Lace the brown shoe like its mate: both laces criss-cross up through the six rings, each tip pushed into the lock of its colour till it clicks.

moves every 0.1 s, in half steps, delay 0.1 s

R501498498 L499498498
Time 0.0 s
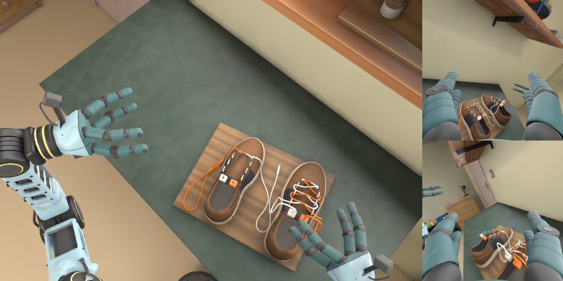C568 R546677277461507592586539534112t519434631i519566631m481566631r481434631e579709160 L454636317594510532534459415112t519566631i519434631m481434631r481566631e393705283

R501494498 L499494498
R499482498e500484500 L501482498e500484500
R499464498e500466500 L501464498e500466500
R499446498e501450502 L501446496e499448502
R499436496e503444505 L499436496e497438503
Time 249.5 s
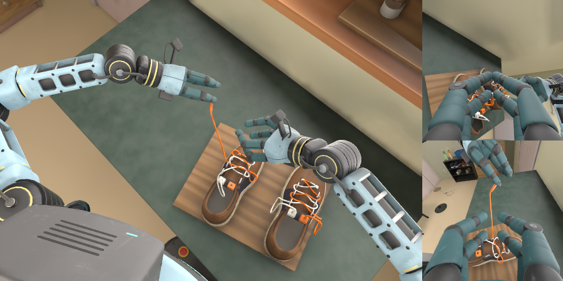C568 R508677326431553550566516573016t519484631i519516631m481516631r481484631e581648231 L488674353588548495539423450000t519505631i519492631m481492631r481508631e368645330

R463476507513516514500 L495446480558534470500
R463476507513516514500 L495450478556534469500
R463478507513516514500 L494452476556536469500
R461476506513514514500 L492458475556536469500e495508495
R461478506513514514500 L490462475558536470500
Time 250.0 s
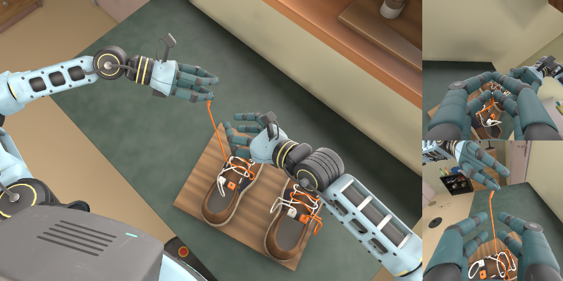C568 R501673328433542561572516567016t519484631i519516631m481516631r481484631e581647232 L487663349594532488509443418000t519505631i519492631m481492631r481508631e365647327

R461478506511514513500 L490464475558534468500
R459476506511514513500 L488468474556534469500
R464478505511514513500 L490472477551532472500
R472482505510512511500 L491478479541526478500
R482486504508508508500 L494484484529518483500
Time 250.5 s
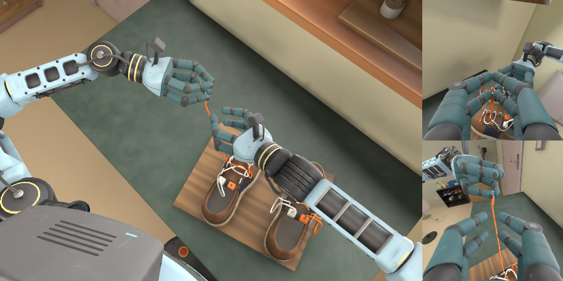C568 R493668331436532570577518561016t519484631i519516631m481516631r481484631e580649235 L485656344595519475479479404000t519505631i519492631m481492631r481508631e363649326

R491490502
L498494493507506496500
L499498496
hold
hold
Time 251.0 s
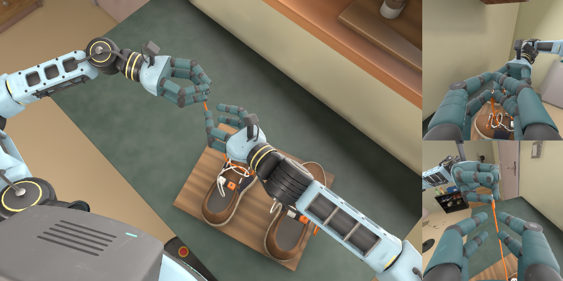C568 R491667331438527574578519559016t519484631i519516631m481516631r481484631e579654237 L484654342594515469470493405000t519505631i519492631m481492631r481508631e364650326

hold
hold
hold
R501500496
R503500497
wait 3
R495500503498500493500
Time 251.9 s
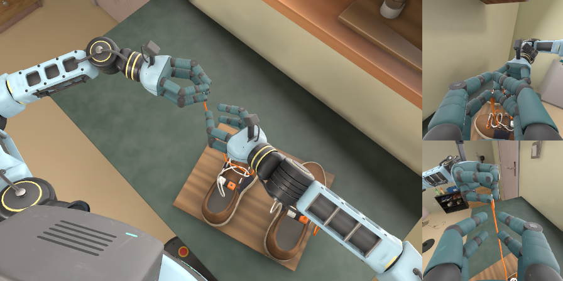C568 R491667331438527574578519559016t519484631i519516631m481516631r481484631e579654236 L484654343594515469470493405000t519505631i519492631m481492631r481508631e364650326

R489502511495500486500e494476531
R482504522492498477500
R478506529489498470500
R476508529491498473500
R479508525493498480500
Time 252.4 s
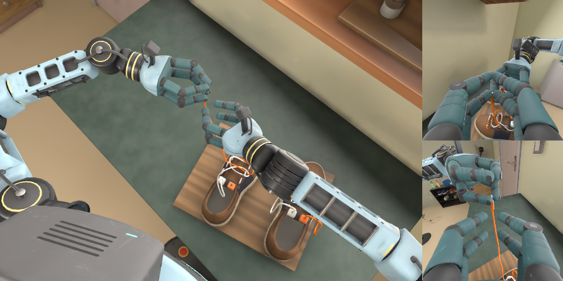C568 R489668335440536572579513559016t519484631i519516631m481516631r481484631e578649243 L485654342594515469470493405000t519505631i519492631m481492631r481508631e364650326

R483508516
R489506510
hold
hold
hold
